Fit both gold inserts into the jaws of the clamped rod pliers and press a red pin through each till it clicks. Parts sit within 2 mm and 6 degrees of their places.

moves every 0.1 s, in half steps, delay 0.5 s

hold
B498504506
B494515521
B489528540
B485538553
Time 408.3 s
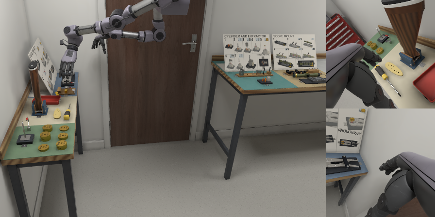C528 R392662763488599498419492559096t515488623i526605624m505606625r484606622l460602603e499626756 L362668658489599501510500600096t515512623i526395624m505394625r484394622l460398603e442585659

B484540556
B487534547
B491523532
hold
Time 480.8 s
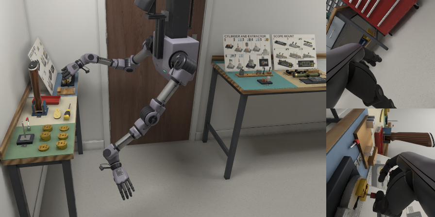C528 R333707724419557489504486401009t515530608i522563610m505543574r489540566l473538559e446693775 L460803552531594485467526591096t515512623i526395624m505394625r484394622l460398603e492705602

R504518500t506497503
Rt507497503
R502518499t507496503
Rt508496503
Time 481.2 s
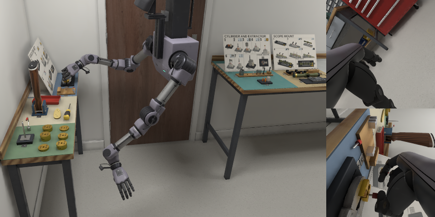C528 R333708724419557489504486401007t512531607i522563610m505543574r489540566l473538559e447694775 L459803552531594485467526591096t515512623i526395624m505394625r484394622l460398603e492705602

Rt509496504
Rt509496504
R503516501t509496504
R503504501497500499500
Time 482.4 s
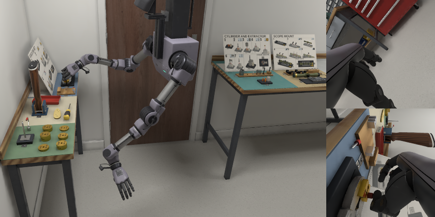C528 R333707724419557489504486401010t520529610i522563610m505543574r489540566l473538559e446694775 L459803552531594484467526591096t515512623i526395624m505394625r484394622l460398603e492705602

hold
R498504510496502500500
R496508518492506498500
R494512523489508497500
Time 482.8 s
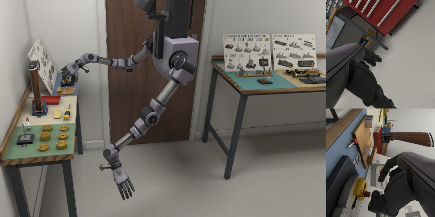C528 R332706724419557489504485401011t521527610i522563610m505543574r489540566l473538559e446693775 L460803552531594485467526591096t515512623i526395624m505394625r484394622l460398603e492705602

R496512522488508499500
R499518514493506499500
R500520504
R500514500
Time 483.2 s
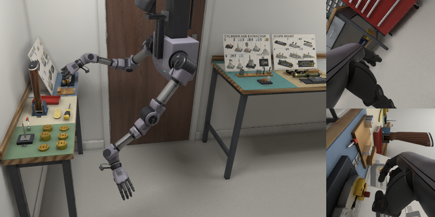C528 R332706725419557488503484401009t516530608i522563610m505543574r489540566l473538559e446693775 L460803552531594484467526591096t515512623i526395624m505394625r484394622l460398603e492705602

hold
R500500500
hold
Ri500498500
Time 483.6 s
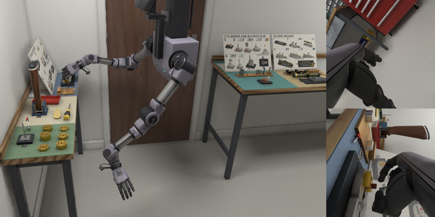C528 R332709729419557489498477403009t516530608i522563610m505543574r489540566l473538559e448692778 L460803552531594485467526591096t515512623i526395624m505394625r484394622l460398603e492705602

Rt500504500i500495500
hold
Rt499504500i499495500
Rt500503500i500495500
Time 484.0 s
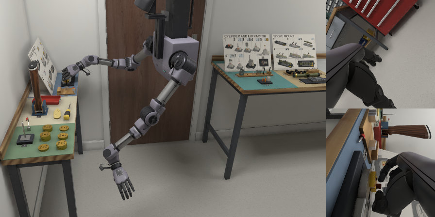C528 R332710729419558489497477403009t516530608i522563610m505543574r489540566l473538559e448692778 L460803552531594485467526591096t515512623i526395624m505394625r484394622l460398603e492705602

Ri500495500
Rt500503500i500499500
Rt500500499i500498498
Rt501503498i500496497m500500497r500500498l500500498
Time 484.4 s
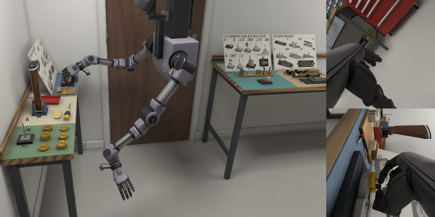C528 R332710729419557489498477403003t516533608i522559610m505543574r489540566l473538559e448692778 L460803552531594485467526591096t515512623i526395624m505394625r484394622l460398603e492705602

Rr500500497
Rt501504498i500495498m500500497l500500497
Rm500500497r500500497
Rm500500497r500500497l500500498
Rm500500497l500500498
Rm500500497r500500497l500500498
hold
Rm500501498r500501498l500501498
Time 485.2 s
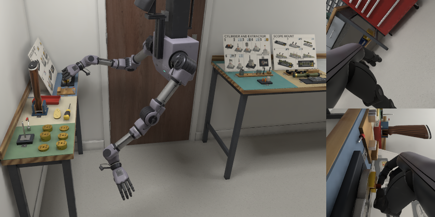C528 R331710729419557489498477403000t516535608i522555609m505543571r489540563l473538557e448693777 L460803552531594484467526591096t515512623i526395624m505394625r484394622l460398603e492705602

R501500502
hold
Rt500503499m500500499r500502499l500501499
hold
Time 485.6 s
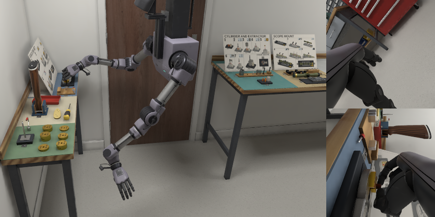C528 R331710729419557489498477403000t516535608i522555610m505543567r489540560l473538555e448693777 L460803552531594484467526591096t515512623i526395624m505394625r484394622l460398603e492705602

hold
R501498502
hold
R501496502
hold
hold
Ri500495497
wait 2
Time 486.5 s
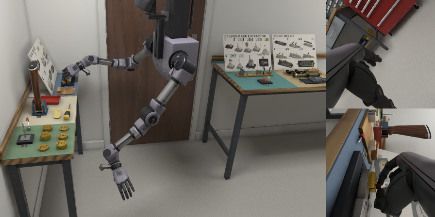C528 R332710729419558489498477403000t515535608i522555610m505544564r488543557l472539552e448692778 L460803552531594484467526591096t515512623i526395624m505394625r484394622l460398603e492705602

Rt501502499i500498498
Rt501500500i500500501
R501498502t500499500i500501500
hold
Rt499498500i500501499
Rt500498500i500501499
Rt500495500i501505499m500500501
Ri500507499m500499505r500498504l500499504
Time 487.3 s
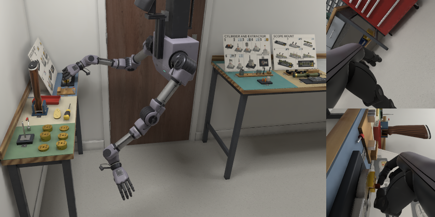C528 R332710729419557489498477403000t516535608i522556611m505544564r488543557l472539552e448692778 L460803552531594484467526591096t515512623i526395624m505394625r484394622l460398603e492705602

Rt500497500m500500506r500499505l500499505
Ri500502500m500500506r500499505l500499505
R500492500500502500500m500500505r500499505l500499504
R504478498500508500500r500499504
R510478493501520497500m500500502r500499503
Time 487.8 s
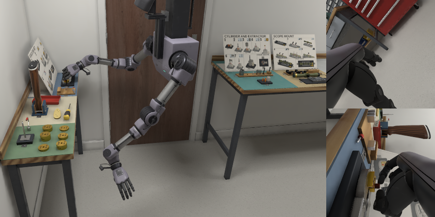C528 R332710729419557489498477403006t515531608i522560610m505544565r488543557l472539552e448692778 L460803552531594485467526591096t515512623i526395624m505394625r484394622l460398603e492705602

R518494486501536493500
R524506481500548491500
R527510479500558491500
R525510480498562492500
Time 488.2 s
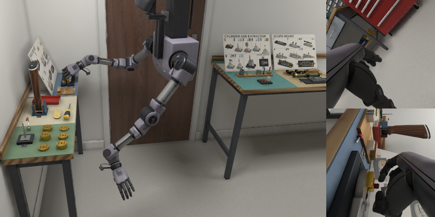C528 R332709729419558490496477403009t515529608i522563609m505543573r489541564l473538558e448692778 L460803552531594485467526591096t515512623i526395624m505394625r484394622l460398603e492705602

R525510480498566492500
R526510481498566492500
R526510481498566492500
R526512481495566491500
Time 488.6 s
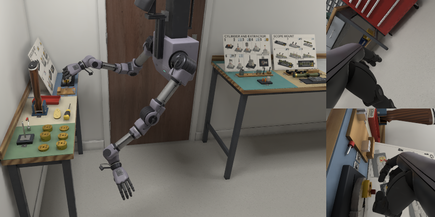C528 R336708728422562511470478407009t515529608i522563609m505543574r489540566l473537559e452700772 L460803552531594484467526591096t515512623i526395624m505394625r484394622l460398603e492705602

R525512480494566492500
R525512482494566492500
R525512482494566494500
R521510484494562494500
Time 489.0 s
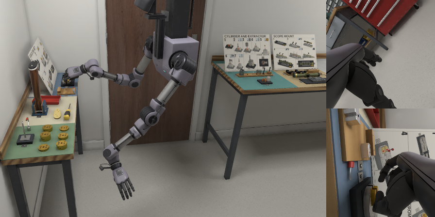C528 R342710725439567541431480431009t515529608i522563609m505544574r489540566l473537559e457713747 L460803552531594484467526591096t515512623i526395624m505394625r484394622l460398603e492705602

R519508485494554497500
R515506490495544498500
R512506493496532497500
R507504496499518498500
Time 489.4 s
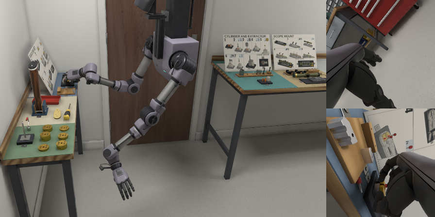C528 R348713722467573560406482470009t515529608i522563609m505544574r489540566l473537559e457715723 L460803552531594484467526591096t515512623i526395624m505394625r484394622l460398603e492705602

hold
R500500500500502500500
hold
hold
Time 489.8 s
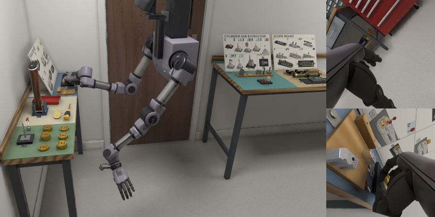C528 R353714720490576564402482506009t515529608i522563609m505544574r489540566l473537559e453711711 L460803552531594484467526591096t515512623i526395624m505394625r484394622l460398603e492705602

hold
R500502500
hold
R500502500
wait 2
R502514499499502498500t500501500i500499500
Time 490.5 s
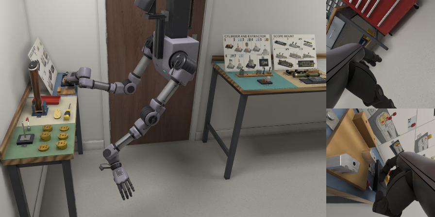C528 R353715720494576564402483511009t515529608i522563609m505544574r489540566l473537559e451709709 L460803552531594485467526591096t515512623i526395624m505394625r484394622l460398603e492705602

R501528497
R501530497500502500500t501503499i500497499m500500499r500500499l500500499
R502522499t500501500i500499500m500500501r500500501l500500501
R500510500r500500501
R500504500t501502500i500498500m500500499r500500499l500500499
